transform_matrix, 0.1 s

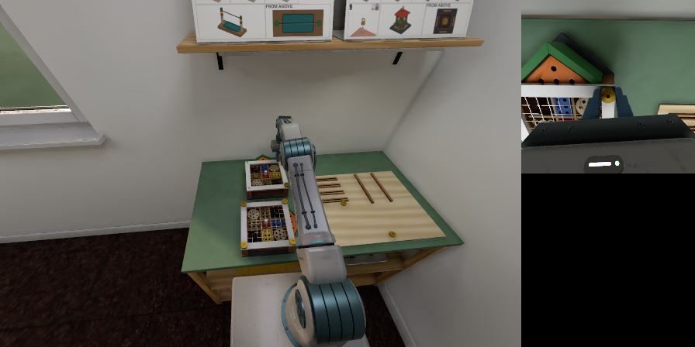R 768 -23 94, 0 1 -100, 12 -99 -1, 23. Base. Camera 4 144 772, 69 -5 -72, -7 -100 0
matrix: 0.992 0.123 0.003 0.768 0.123 -0.992 0.008 -0.023 0.004 -0.007 -1.000 0.094; gripper: 0.023
base: 0.000 0.000 0.000

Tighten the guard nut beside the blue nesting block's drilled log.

matrix: 0.994 0.113 0.001 0.767 0.113 -0.994 0.008 -0.023 0.002 -0.008 -1.000 0.093; gripper: 0.013
